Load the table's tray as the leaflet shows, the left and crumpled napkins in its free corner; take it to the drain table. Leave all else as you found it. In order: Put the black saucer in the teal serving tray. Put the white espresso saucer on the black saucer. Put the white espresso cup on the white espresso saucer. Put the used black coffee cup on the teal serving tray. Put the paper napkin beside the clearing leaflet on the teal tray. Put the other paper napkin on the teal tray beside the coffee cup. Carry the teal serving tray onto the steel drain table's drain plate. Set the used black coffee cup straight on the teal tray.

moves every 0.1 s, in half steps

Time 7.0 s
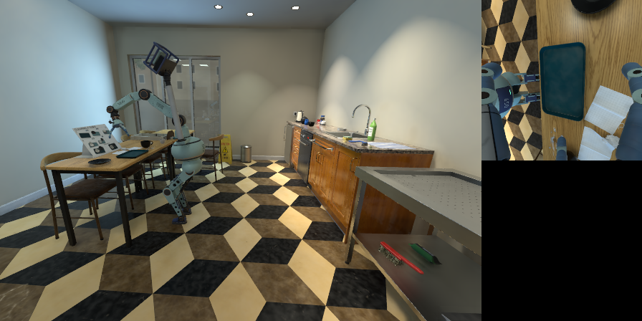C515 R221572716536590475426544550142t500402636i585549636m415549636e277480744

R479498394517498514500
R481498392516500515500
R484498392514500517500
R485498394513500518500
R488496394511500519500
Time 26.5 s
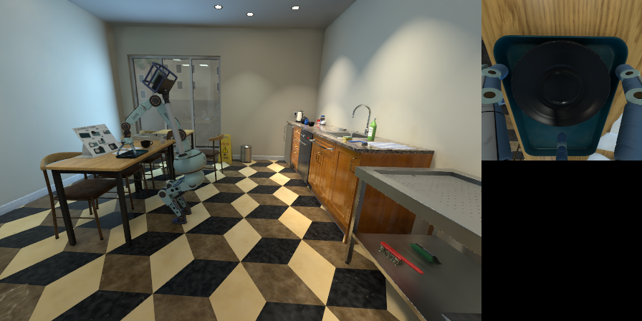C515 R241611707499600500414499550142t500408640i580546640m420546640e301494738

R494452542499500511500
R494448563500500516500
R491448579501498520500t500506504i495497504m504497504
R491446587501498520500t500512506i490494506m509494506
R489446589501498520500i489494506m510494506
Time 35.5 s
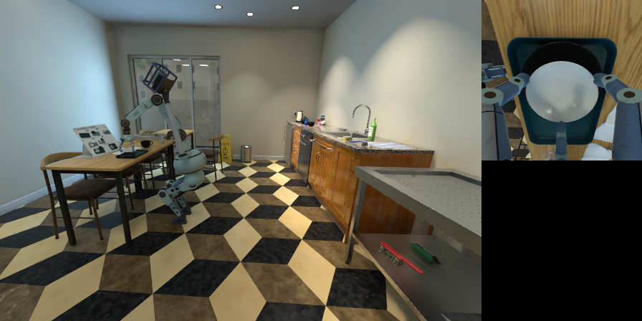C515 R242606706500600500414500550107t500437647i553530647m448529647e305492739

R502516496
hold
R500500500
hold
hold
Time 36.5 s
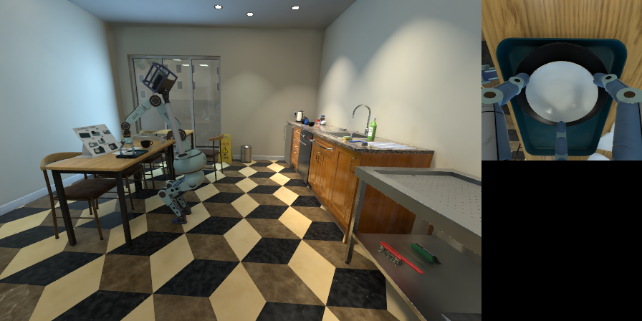C515 R242612706500600500414500550107t500436646i554529647m448529647e301494738

Rt500499500i501501500m499501500
Rt500497500i503502500m497502500
Rt500495500i504502500m495503500
Rt500495500i505503500m494504500
Ri505504500m493505500
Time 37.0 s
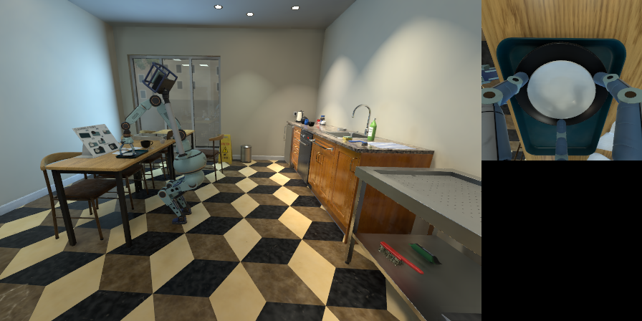C515 R242611706500600500414500550113t500434647i556531647m446531647e302494738

Rt500496500i506504500m493505499
Ri506504500m493505499
Ri506504499m492505498
Ri506505499
Rm493505498
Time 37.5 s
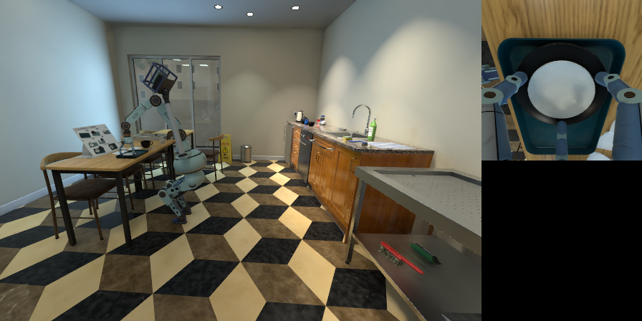C515 R242611706500600500414500550117t500432647i557533647m443533647e302493738

Ri506504498m493504498
Ri506504498
Ri506504498
R501504502t500498499
R502490506m494503499
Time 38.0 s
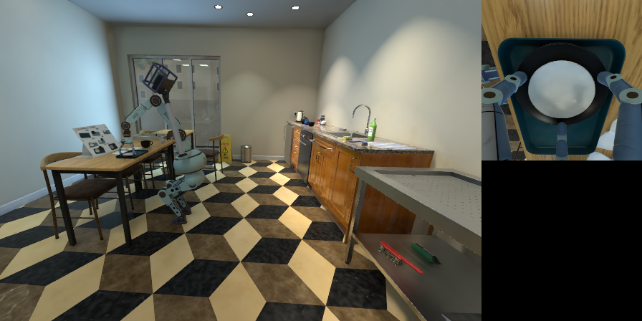C515 R242611706500600500414500550123t500431646i561536646m440535646e302493738

R502472511500500503500i505503499
R503454531499500508500t500501500i499499500m500500501
R508444552499500511500t500508501i493495501m508496501
R510442570500500513500t500513501i488492501m513492501
R511444583502498514500t500510501i488492501m512493501
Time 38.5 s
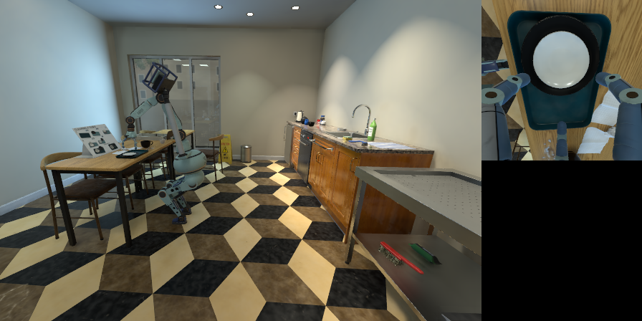C515 R243598719491600499414492550109t500440647i555532646m445532646e314487745

R511454596503498513500t500505500i489493500m511493500
R513466600504498510500i490494500m510494500
R512480603505498509500t500502500i495498500m504498500
R514490605508500509500t500505500i496498500m504498500
R512496606508500509500t500501500
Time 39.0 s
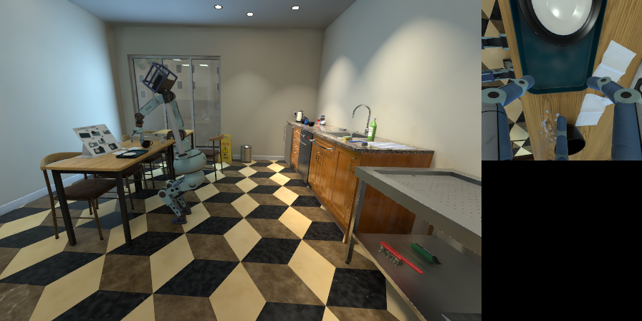C515 R246591744481598502414483548091t500444647i545526646m454526647e330482751

R512498606508498506500t500501500i493496500m507496500
R512500609508498506500t500502500i499499500m502499500
R511502607508500506500t500504500
R512502609508500506500t500505500i502501500m498501500
R512500606510498505500t500501500i498499500m502499500
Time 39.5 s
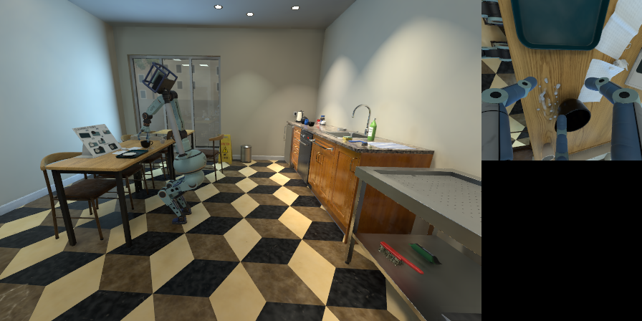C515 R249590776474596507415474546084t500449647i543524646m457525646e334481749

R512500609510498505500t500502500i501501500m499500500
R512502609507500505500
R511502607507500502500
R511502607507500502500
R511502607507500502500
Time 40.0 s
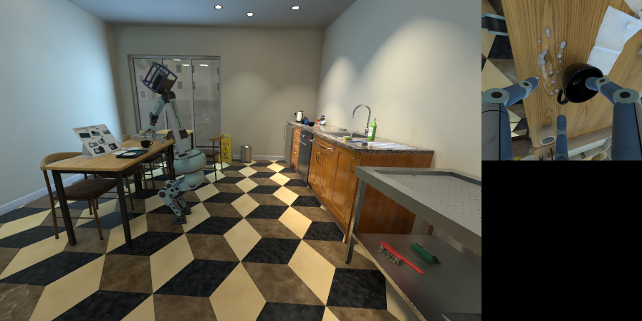C515 R252590805471595512416468543084t500450647i543525646m457524646e328482751

R511502607507500502500
R511502607506498500500
R510502610506498500500
R510502610506500500500
R512502609507500502500
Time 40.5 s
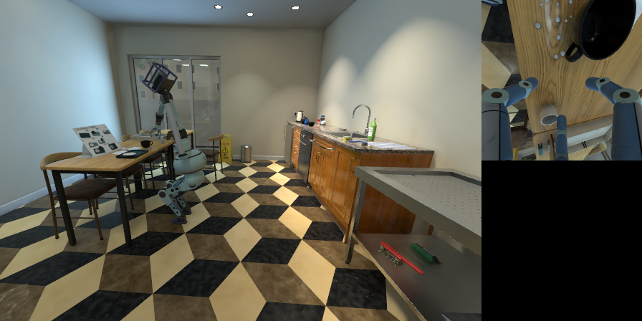C515 R254591835469594516415465541084t500450647i543525646m457525646e318486762

R511502607507500502500
R511504607507498505500
R511506607505498509500
R511508601504498510500
R509514584502498511500
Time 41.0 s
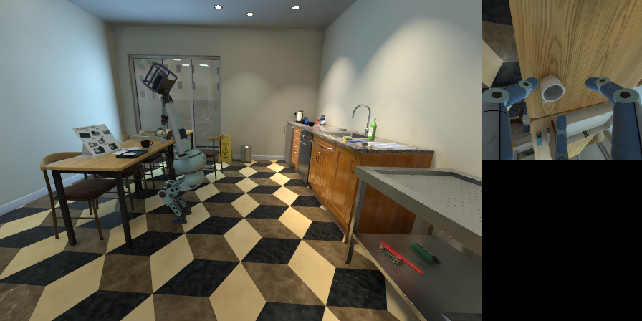C515 R257592863463591518417459538084t500450647i543525646m457525646e313492780

R504518563502498511500
R500522537
R497524518
R498514507
R498506501501500502500
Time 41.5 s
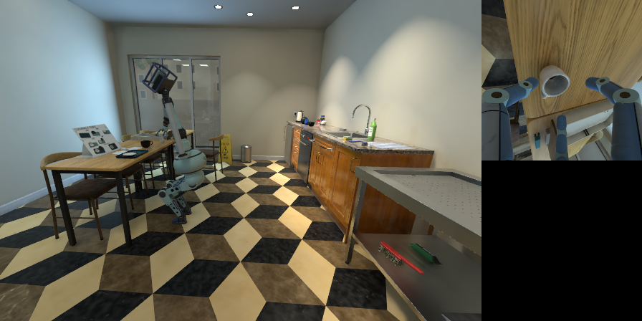C515 R257597870459589518418455537084t500450647i543525646m457525646e311497788

hold
R500500500
hold
hold
R498512504
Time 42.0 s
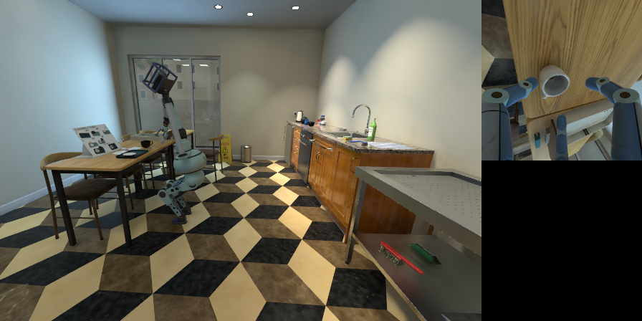C515 R257597870459589519419455537084t500450647i543525646m457525646e311497788

R498524510
R498534513
R496538511
R494538508
R493536504i499500500m501500500
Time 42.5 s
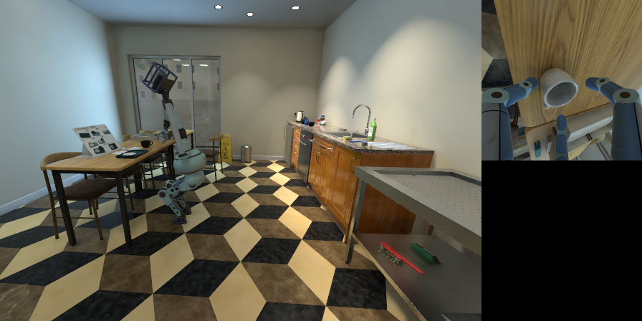C515 R256607873459589519419455537084t500450647i543525646m457525646e309501794

R494530502t500504500i495497500m505497500
R497524503t500503500i497498500m502499500
R498512501t500504500i495497500m505497500
Rt500501500i501500500m500501500
Ri501500500
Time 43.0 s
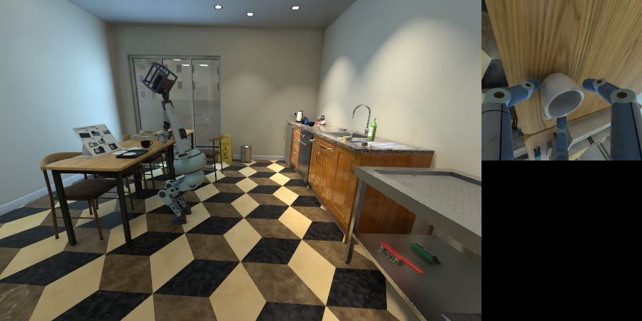C515 R255611873459589519419455537076t500454647i540523646m461523647e307503796

Rt500506500i495497500m505497500
Rt500512500i490494500m510494500
Rt500512500i490494500
Rt500499499i490494500m510494500
Rt500504499i495497499m504497499
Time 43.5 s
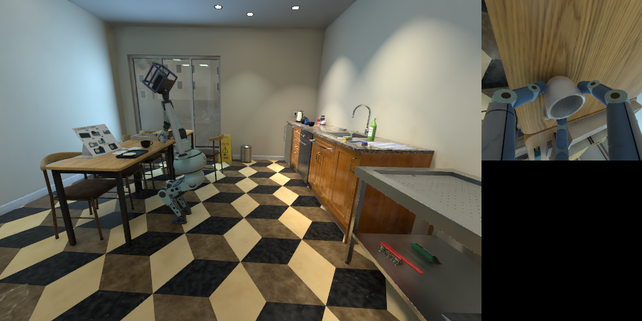C515 R255611873459589519419455537056t500463647i532518647m469518647e307503796

Rt500508498i491495498m508495498
Rt500514497i488494496m512494496
Ri488494496m512494496
Ri488493496
Rt500509498
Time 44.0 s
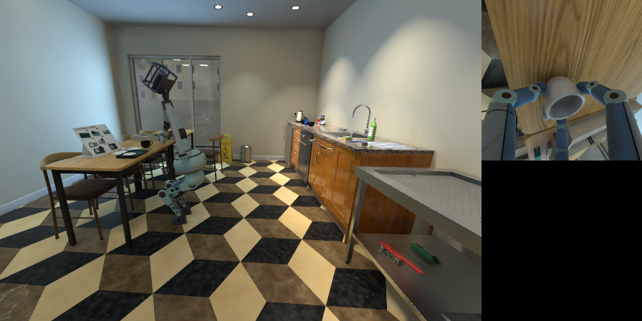C515 R255611873459589519419455537052t500465646i530517646m471516646e307503796

hold
hold
R499484496
R496468490
R491460471500496500500
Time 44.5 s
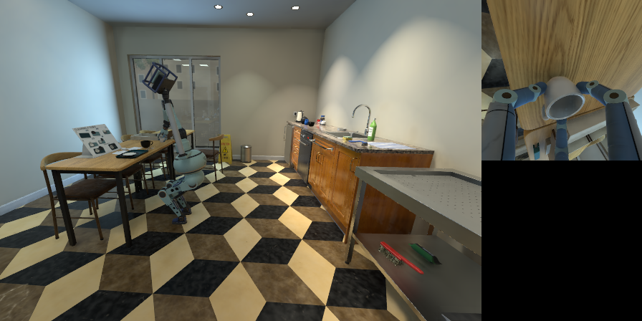C515 R255607872459589519419455537052t500465647i530517646m471516646e308501794

R484460448500492497500
R477460427500490497500
R474460414500488497500
R471462409500488497500
R471464406499488496500
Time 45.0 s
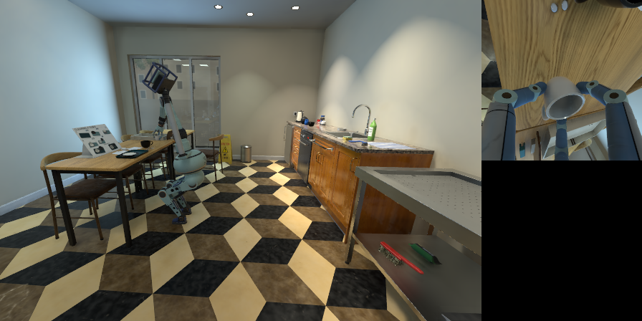C515 R248596850459590515414456528052t500465647i530517646m471516646e310493779

R471466406497486497500
R471468406499486498500t500510497i488494496m512495496
R473474404500488497500
R475478400500488497500
R476484399499486498500
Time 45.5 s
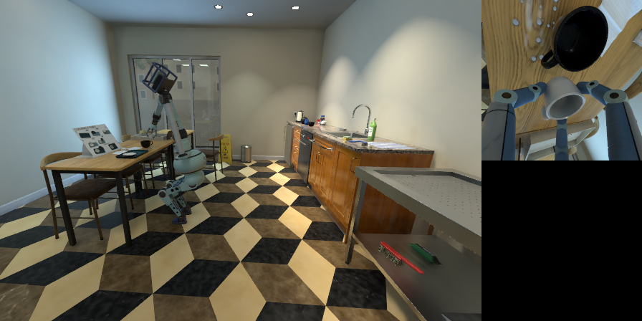C515 R241589824460591511411458517052t500466646i530517646m471517646e316487763

R479490399497486497500
R479494399497488497500
R482498397499488498500
R486500398499488498500
R489498399499488498500
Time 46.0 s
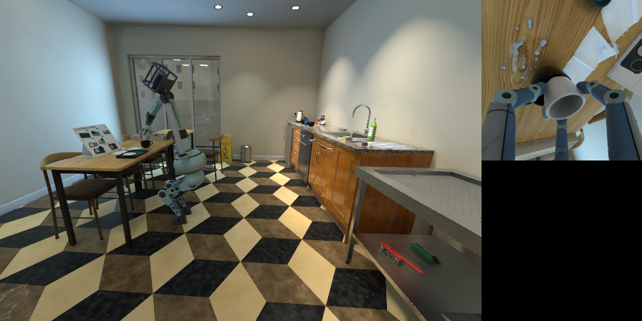C515 R237588798461592507409460508052t500466646i530517646m471517646e323483754

R489498399499488498500
R492500396499488498500i487495496m511495497
R496500395497488500500
R500500397497488500500
R502504398499488498500
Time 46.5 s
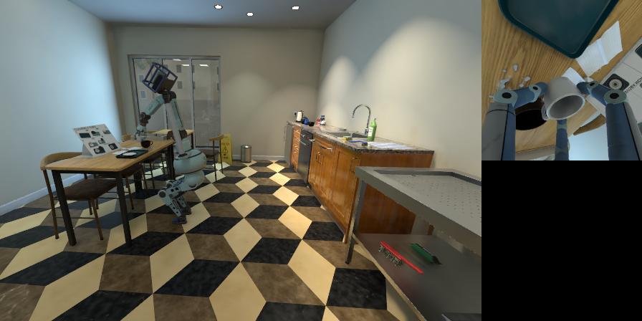C515 R235588767461592502408461498052t500466646i530518646m471517646e330482750

R503506397499488498500
R506508397497488500500
R509512397497488500500
R512516397499488498500
R513516399500488500500m512496496
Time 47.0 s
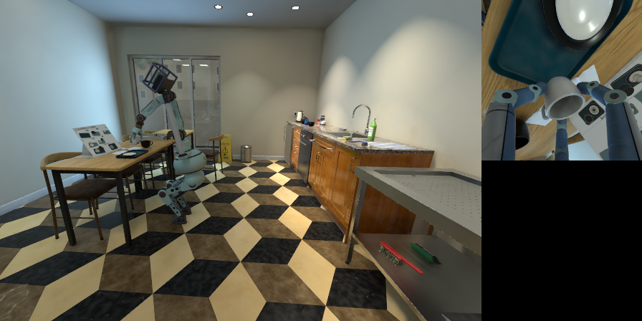C515 R238591742462593498408462489052t500466646i530518646m471517646e332481751

R515518398497486500500
R516520396497486500500
R516520402497488500500
R515520408499488498500
R513520423499490498500
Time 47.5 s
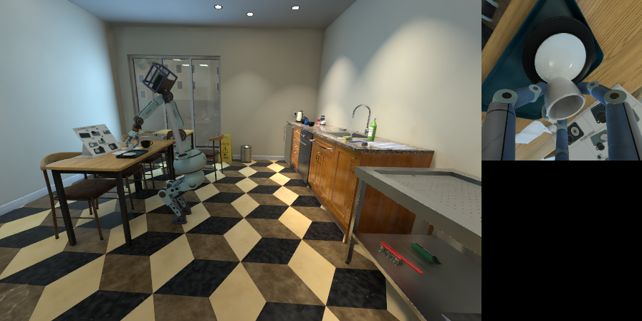C515 R242596713463593494410462478052t500466646i530518646m471517646e326483750

R510524441497492500500
R505526466
R504524483
R500516494
hold
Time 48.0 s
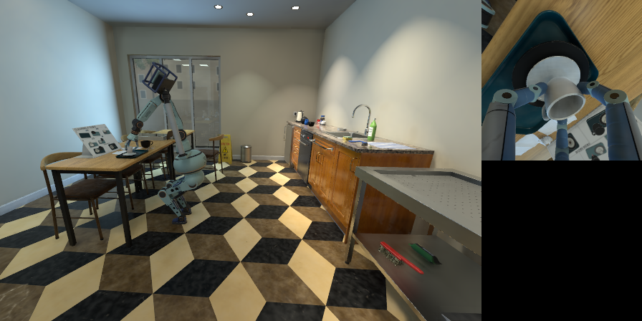C515 R243602706463593492411462476052t500466646i530518646m471518646e320484747

hold
hold
hold
R497510500
R493520501
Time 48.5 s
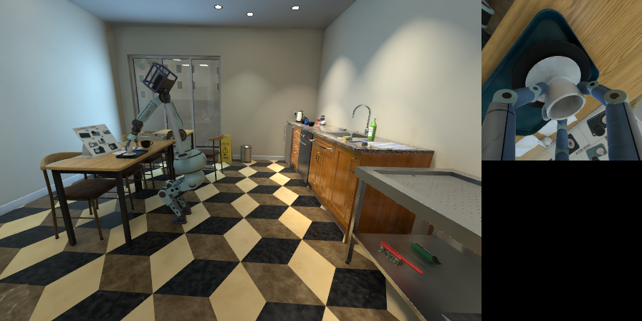C515 R243603706463592492411462476052t500466646i530518646m471518646e320485746

R493524501
R497520500
R500514500
R500510500t500506498i490496497m509497498
R499506498t500502499i497499499m503499499
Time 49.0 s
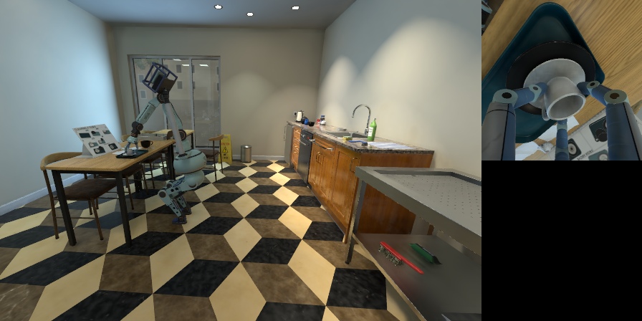C515 R242608706463592492411462476053t500466646i530518646m471518646e316486744

Rt500499500i501500500m499501500
Rt500497500i503501500m497501500
Rt500495500i504502500m496502500
Rt500491500i507504500m492504500
Rt500493500i505503500m494503500
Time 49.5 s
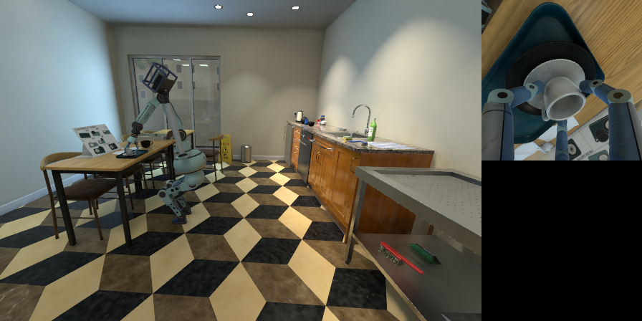C515 R242608706463592492411462476066t500459646i536521646m465521646e316486744

hold
hold
hold
R504484502
R505466503
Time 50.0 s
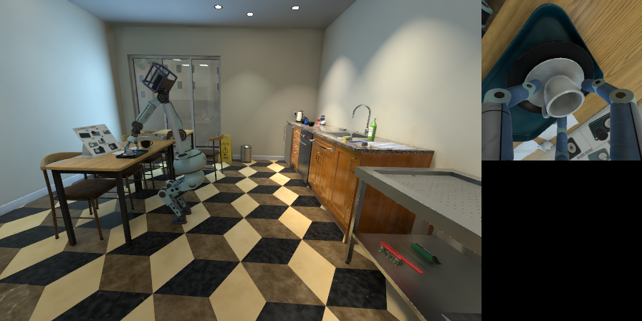C515 R242606706463592492411462476071t500456646i537522646m463522646e317486745

R505454509
R499452520500502500500t500494500i506503500m494503500
R487454540498508501500t500482500i516509500m484509500
R474456559498512504500t500471500i526515500m474515500
R466458574498514504500t500475500
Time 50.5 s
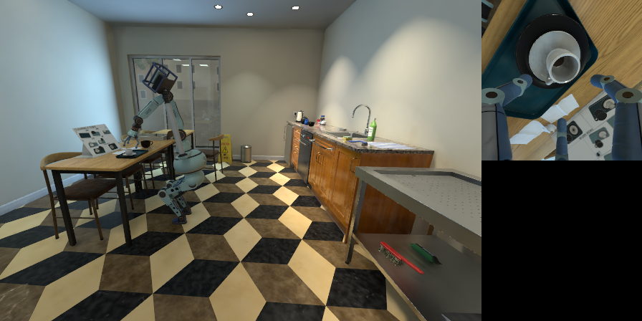C515 R239593716460592493410460482113t500435647i556532647m445532647e326483750

R461460584497514505500m486508500
R462464588497516505500
R467468590500516506500
R470476594501516504500
R474484599503518503500t500501500
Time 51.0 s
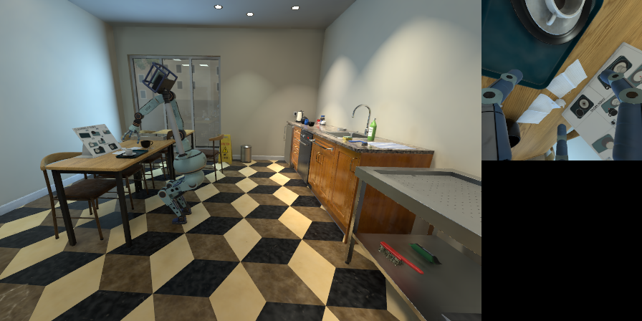C515 R229584741456590496410456496133t500425646i564537647m436537647e331482751

R480492599504518502500t500501500
R488498600504518502500
R495502602504518502500
R501502602504518499500
R508502601504518499500
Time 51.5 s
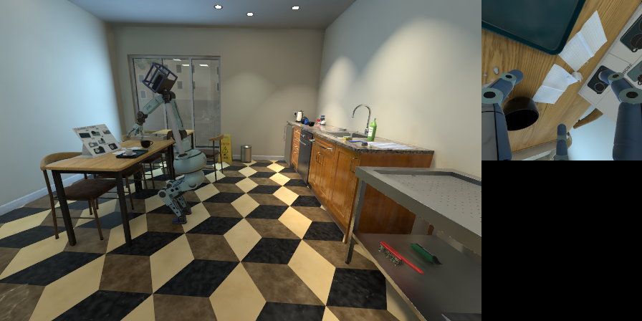C515 R227584768456589505411455509132t500426646i564537647m436537647e329482751

R517504599504518499500
R525506600502520499500
R528506597500520497500
R533506596500518497500
R535510589499516498500
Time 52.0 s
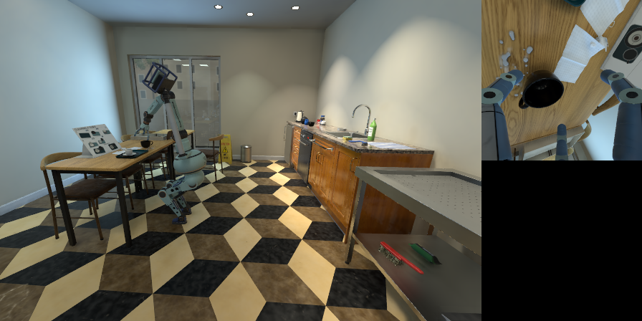C515 R234585795458590512413456524132t500426646i564537647m436537647e327483752

R529514573500514500500
R520518557500512500500
R510520533
R503522516502504499500
R500516506
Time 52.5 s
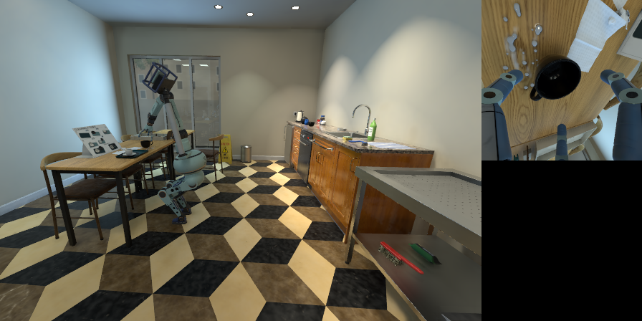C515 R238590806459590515415457530132t500426646i564537647m436537647e323484754

hold
R500502500
hold
hold
hold
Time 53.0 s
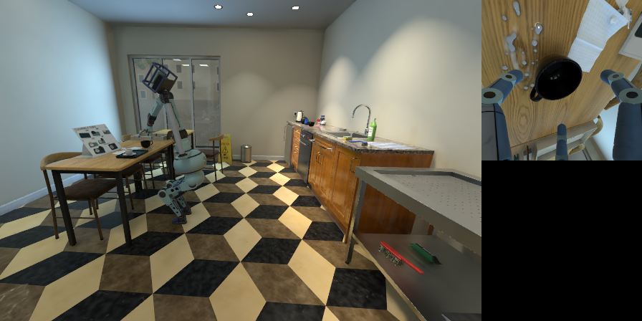C515 R238590806459590515415457530132t500426646i564537647m436537647e322484755

R494514502
R488530505
R484542506
R484546506
R488546505
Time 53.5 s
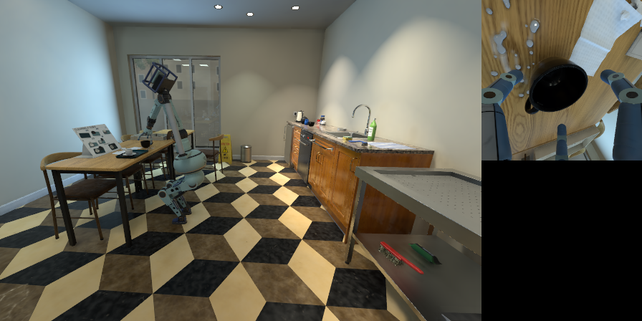C515 R234600807460590515415457530132t500426646i564537647m436537647e316486759

R493544504t500503500i498499500m503498500
R494538502t500505501i494496501m505497501
R493530501t500502500i498499500m502498500
R496516501t500506502i492495502m507496502
R500506500t500498500i501500500m499500500
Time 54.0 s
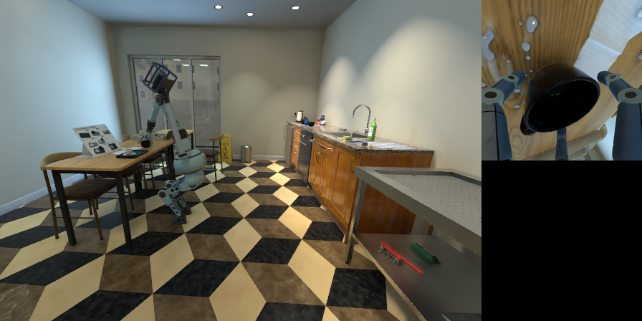C515 R233608808460590515415457530120t500431647i559534648m441534648e309489762

Rt500504501i493496501m507496501
Rt500502499i498499499m502499499
Rt500511499i492496499m507496499
Rt500510499i492496499m507496499
Rt500509499i491495499m508496499
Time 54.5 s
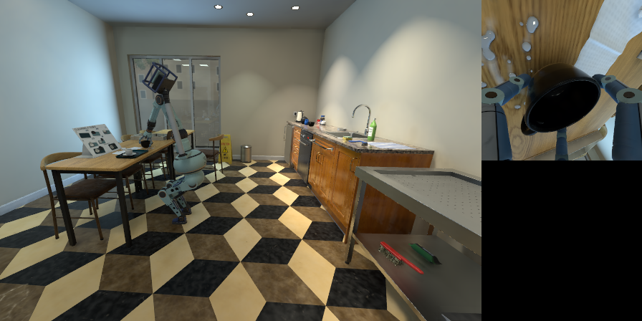C515 R233608808459590515415457530103t500440647i551529647m448530647e309489762

Rt500499500i492495499m509495499
Ri496497500m502499500
Rt500506501i490493500m508495500
Rt500515500i483489499m515492499
Rt500516500i483489499m517490499
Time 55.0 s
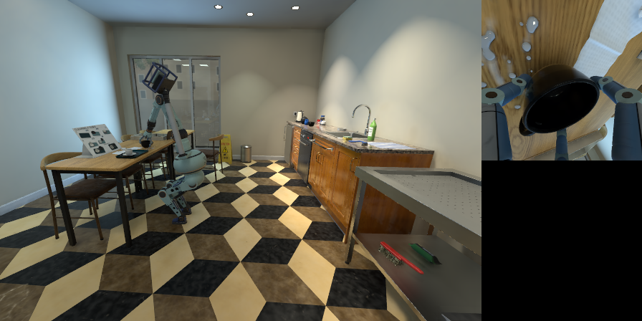C515 R233608808460590515415457530096t500440647i547527646m454526647e309489762

Rt500521499i478486497m521488497
hold
Rm520488497
Rt500519499i478485497m520487497
R499496498
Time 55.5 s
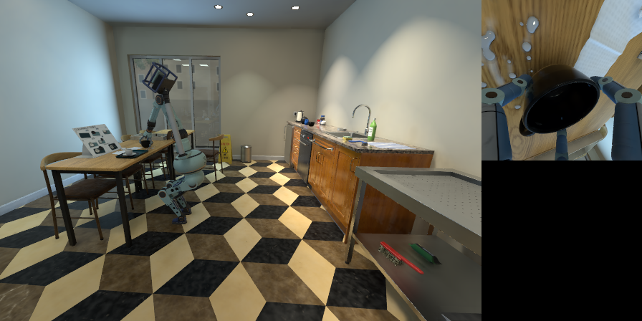C515 R233608808460590515415457530095t500440647i547527646m455526647e309489762

R500482497500498500500
R501466492500496500500
R502460472499488498500
R502460451499478496500
R502466435500470494500i480485497m519487497
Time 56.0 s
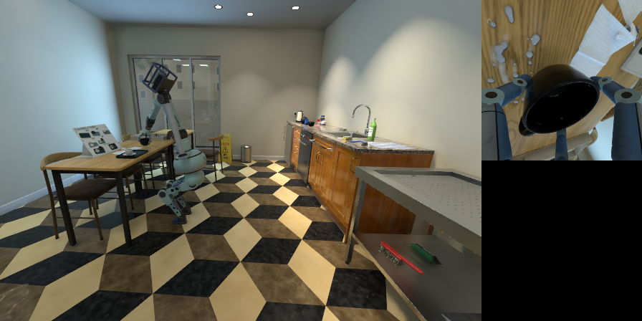C515 R233600802460591511412458522094t500440647i546527646m455526647e315487758

R501470425500466494500
R502476419499464496500
R502482419499464496500
R502488419499462496500
R502494419497462497500i480484497m519486497
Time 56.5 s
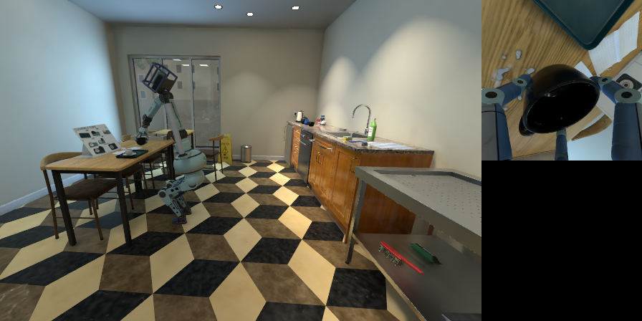C515 R234594778462593497408462489095t500440647i546527646m455525647e322484753

R502498419499462498500
R502500419498462501500
R502502419497462503500
R502502419497464503500
R500504421497464503500
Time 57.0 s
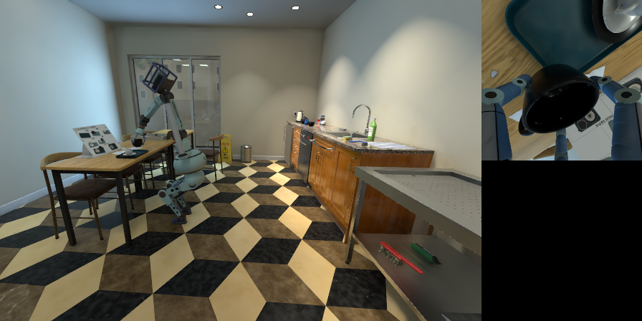C515 R235595755464592484418461459094t500440646i546527647m455525647e324483752

R500506423497464503500
R502512432497468503500i481483497m518486496
R501516443497474503500
R500520466497484503500
R501522483498492501500
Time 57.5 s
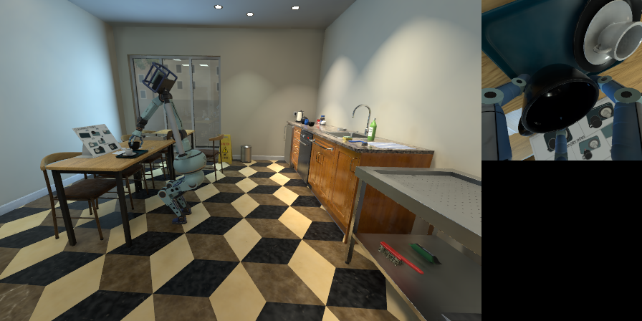C515 R235599741467591474430458442094t500439646i547526647m455524646e321484751

R502516496
hold
hold
R500498500
Rm516486497
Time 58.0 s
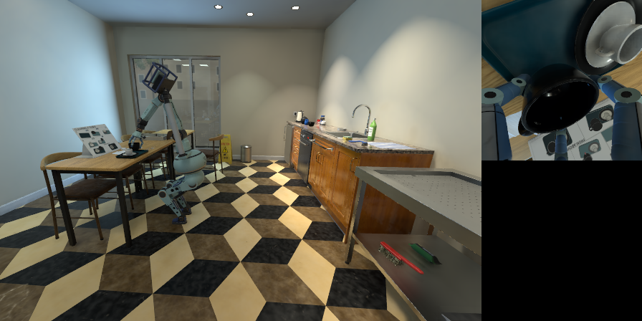C515 R235601740467591474430458442094t500439646i547525647m455524646e319485752

hold
hold
R491498502
R483500504i482485497
R485508505
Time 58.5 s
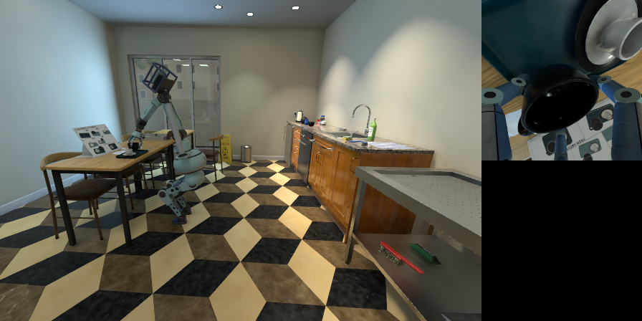C515 R233601741467591474431458442094t500439646i547525647m455524646e318485752

R494518502
R500520500
R500518500
R500512500
R500510500t499516500i487489498m512489498
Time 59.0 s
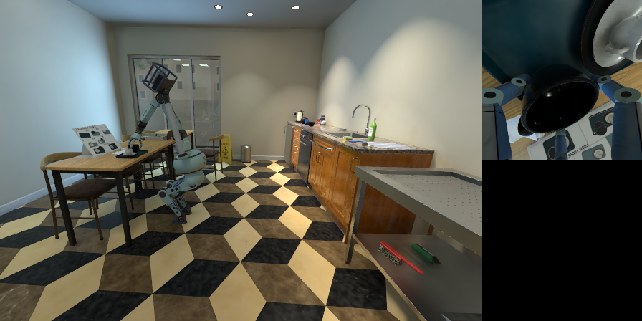C515 R232606741467591474430458442095t500439646i547525647m455524646e314487752

Rt500505500i496496500m504496500
Rt500499500i501501500m499501500
Rt500497500i503502500m497502500
Rt500496500i504502500m496502500
Rt500487500i513508500m485510500
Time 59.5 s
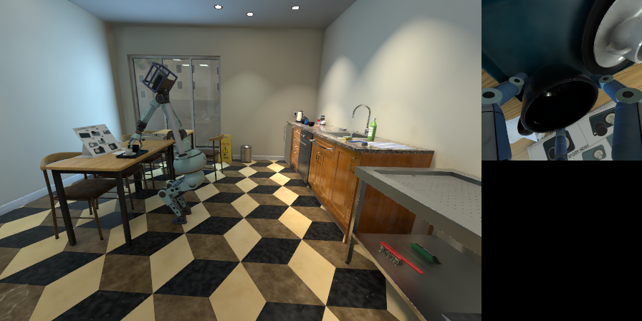C515 R232607741467591474431458442103t500434646i550527647m451526647e313487752

Rt500490500i511507500m487509500
Rt500498500i508506500m491507500
hold
Rt500505501m500501500
hold
